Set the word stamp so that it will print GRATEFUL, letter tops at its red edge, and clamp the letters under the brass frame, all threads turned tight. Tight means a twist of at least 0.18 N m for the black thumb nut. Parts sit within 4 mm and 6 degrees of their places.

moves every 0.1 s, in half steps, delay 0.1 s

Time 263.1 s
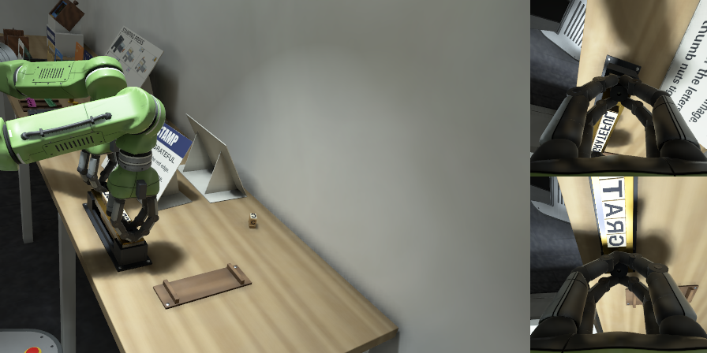C526 R459633438500600500586500552000t520498646i518504646m482504645r482497645e389584408 L431632479500600500567500574000t518508648i518492647m482492647r482512647e358580502

Ri500486493m500490495r500510495 L497500500500622500500t500488492i500519489m500519489r500478490
Ri500487493 L497498500500624500500t500486493i500520489m500520490r500478490
L497496500499624499500i500519490m500517491
L497496500499624499500t499488494r500482491e497480500
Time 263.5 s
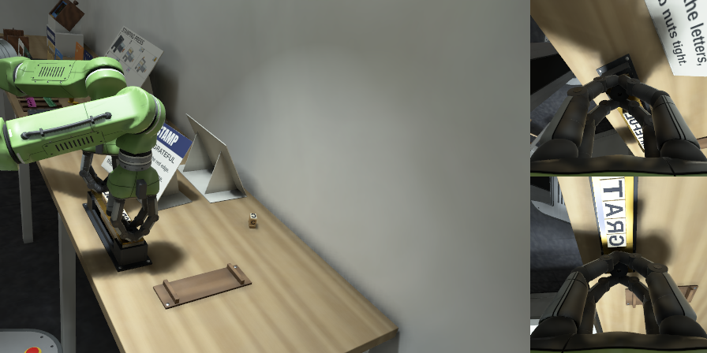C526 R458633438500600500585500552000t520498646i518504646m482504645r482496645e389584408 L431633479500600500600500501000t519505645i518494646m482498644r482505645e358578502

Ri500487494 L500496500499624499500
R500498500 L499496499501624499500r500481490
L499498499501624499500
L499496499500624500500
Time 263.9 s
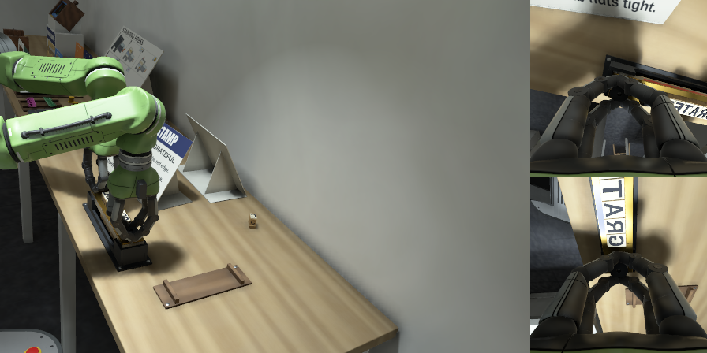C526 R459633438500600500585500552000t520498646i518504646m482504645r482496645e389583408 L431633479500600500566500425000t520502644i518495646m482499645r482506646e357574503

L499496499499624501500
L499496499499624499500
L497498500499624499500
L497498500500624500500
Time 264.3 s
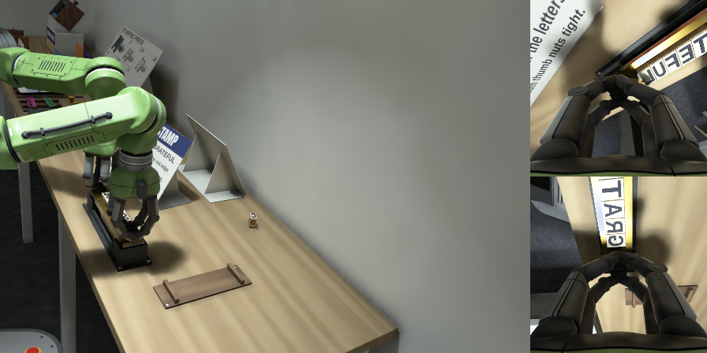C526 R459633438500600500585500552000t520498646i518504646m482504645r482496645e389583408 L431633479500600500473500404000t520501644i518495646m482499645r482505646e357570503

L496496499500622500500
Re500502500 L496496499500594500500e500480500
L496496499500546500500
hold
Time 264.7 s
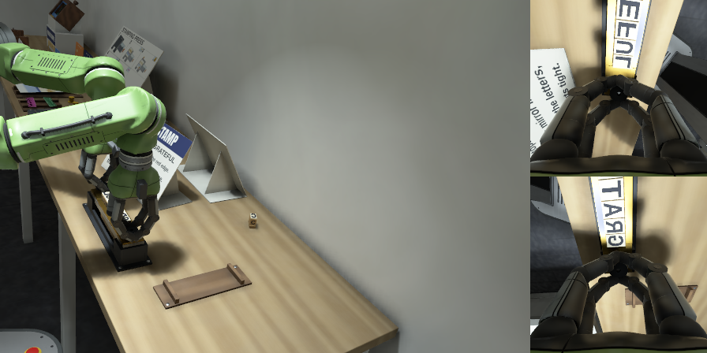C526 R459633438500600500585500552000t520498646i518504646m482504645r482496645e389583408 L431633479500600500418500443000t520501644i518494646m482499645r482505646e357568503

hold
hold
hold
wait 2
L497498500500500500500
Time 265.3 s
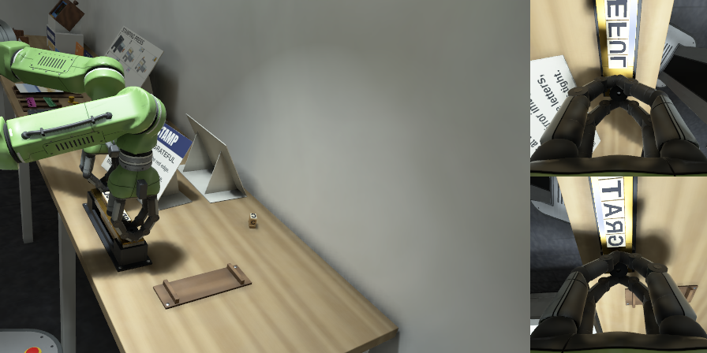C526 R459633438500600500585500552000t520498646i518504646m482504645r482496645e389583408 L431633479500600500415500448000t520501644i518494646m482498645r482505646e357567503

hold
hold
hold
Rt499507496r500510495
